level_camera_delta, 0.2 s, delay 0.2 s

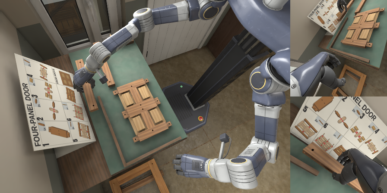R -238 740 350, 0 100 0, -90 0 -43, 34, tips 16 23 124, 21 72 125, 3 72 125, -13 71 122, -28 69 110. L 229 693 3, 9 100 -1, 98 -9 -16, 46, tips 15 -16 124, 21 -77 126, 4 -77 126, -13 -78 122, -28 -80 109. Base. Camera 825, 7 92 39, 100 -8 0

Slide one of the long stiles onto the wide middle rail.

R586487465500500500485t502533489i499482495m500490497r500495498l500500500 L398515512499467489499t500500500i500500500m500500500r500499500l500500500 B500500500
